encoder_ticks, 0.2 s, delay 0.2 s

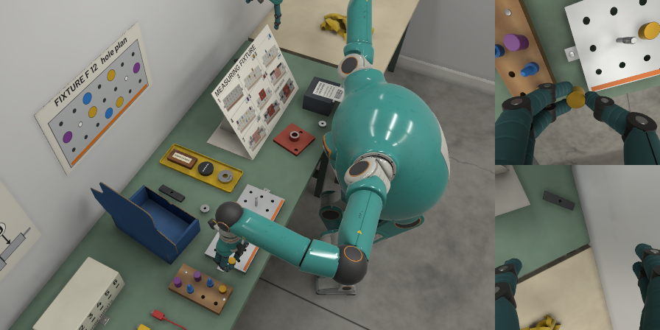R joints 77 123 -28 105 102 -94 53, 424 -515 257, 32 -26 -91, 73 -55 41, 126, tips 0 -75 146, 12 74 147, -12 74 147. L joints 79 103 -43 101 104 -95 71, 453 453 96, 1 1 -100, -67 -74 -1, 12, tips 0 16 145, 12 -14 147, -12 -14 146. Torso joints 388. Base. Camera 357 1015 1272, 5 -61 -79, -100 -8 -1
2926,3452,1730,3238,3210,982,2654,126,0,-75,146,12,74,147,-12,74,147,2947,3225,1555,3197,3227,967,2853,12,0,16,145,12,-14,147,-12,-14,146,388,0,0,2048

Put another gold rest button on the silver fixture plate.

2926,3452,1729,3238,3210,983,2654,126,0,-75,146,12,74,147,-12,74,147,2970,3206,1582,3362,3251,960,3237,0,0,6,141,12,-7,144,-12,-7,144,388,0,0,2048
